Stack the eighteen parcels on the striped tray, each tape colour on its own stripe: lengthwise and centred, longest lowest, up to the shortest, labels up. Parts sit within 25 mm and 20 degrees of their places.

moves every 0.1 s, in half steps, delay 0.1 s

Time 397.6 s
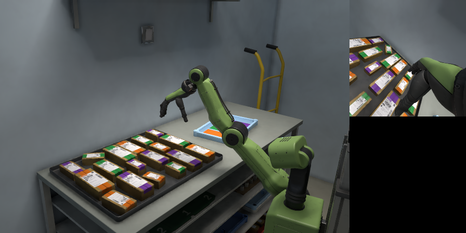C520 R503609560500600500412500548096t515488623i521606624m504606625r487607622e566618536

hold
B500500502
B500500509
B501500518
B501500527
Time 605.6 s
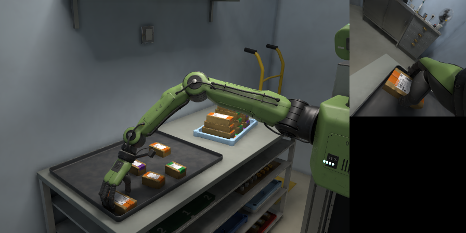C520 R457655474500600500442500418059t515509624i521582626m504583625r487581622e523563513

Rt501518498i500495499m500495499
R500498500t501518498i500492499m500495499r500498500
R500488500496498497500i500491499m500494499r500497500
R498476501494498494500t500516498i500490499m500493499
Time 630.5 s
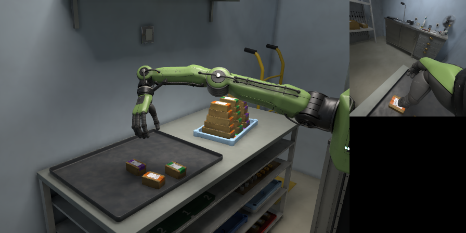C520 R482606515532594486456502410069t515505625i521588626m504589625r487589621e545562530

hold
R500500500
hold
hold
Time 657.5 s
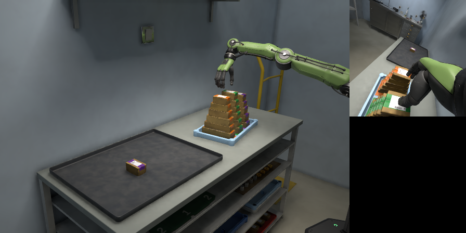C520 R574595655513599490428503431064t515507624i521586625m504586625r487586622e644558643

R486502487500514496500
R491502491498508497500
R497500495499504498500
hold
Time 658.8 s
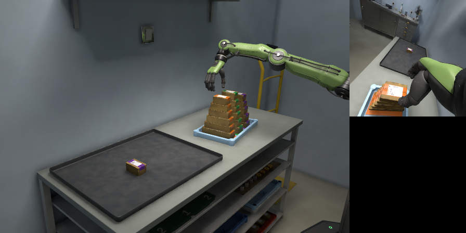C520 R558596639516598489425504434064t515507624i521586625m504586625r487586622e632557633

B555499509
B560499513
B564500517
B568500519
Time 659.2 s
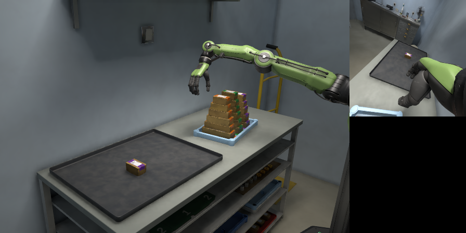C520 R535596619516598489427505431064t515507624i521586625m504586625r487586622e610557616

B571500520
R498500497 B572500521
B572500522
B570500523
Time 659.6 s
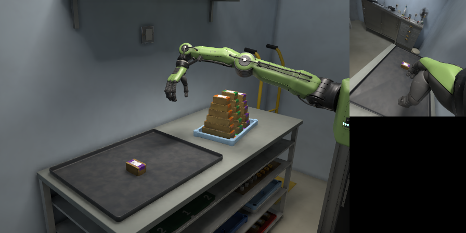C520 R506596590517598491432505427064t515507624i521586625m504586625r487586622e582557593

B567500522
R503498501 B563500522
B559500520
B553500519
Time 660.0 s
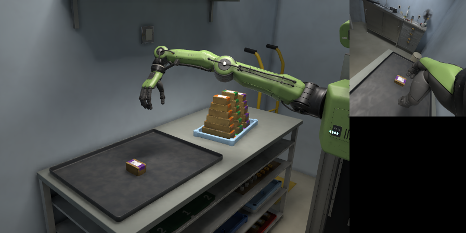C520 R484596565517598492436505424064t515507624i521586625m504586625r487586622e556557568

R502498503 B546500516
B539500514
R504498503 B531500511
B523500508
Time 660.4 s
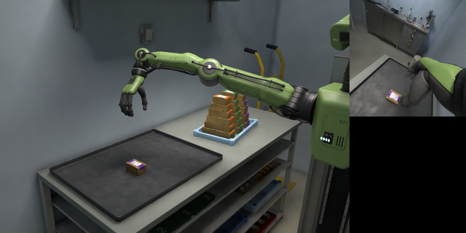C520 R465596541518598492439505421064t515507624i521586625m504586625r487586622e539557549

B513500505
hold
hold
hold
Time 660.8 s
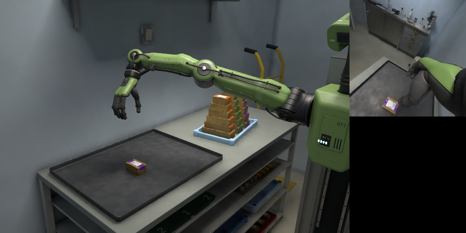C520 R461596535518598493441505420064t515507624i521586625m504586625r487586622e533557542

hold
hold
hold
hold
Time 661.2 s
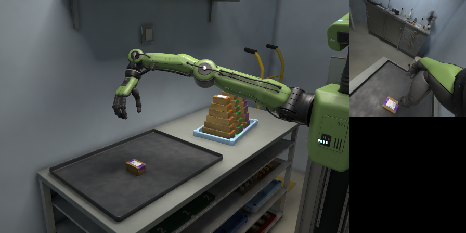C520 R461596535518598493440505420064t515507624i521586625m504586625r487586622e533557542

R502522503499500498500
R500548504496500497500
R500572509495500498500
R501586511
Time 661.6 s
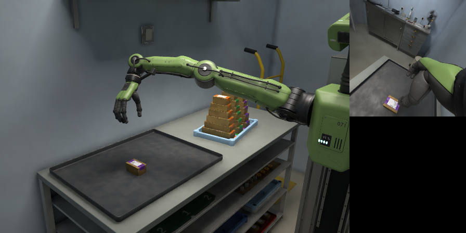C520 R461602536519598491440504420064t515507624i521586625m504586625r487586622e533558544

R504594507498502501500
R505596504499502503500
R505596504500502504500
R504592503502502508500
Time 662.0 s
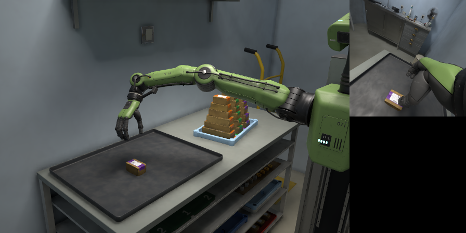C520 R462623537518598489440502420064t515507624i521586625m504586625r487586622e535563550

R504586500503504510500
R506580499505504509500
R506572499505504509500
R505564497506502510500
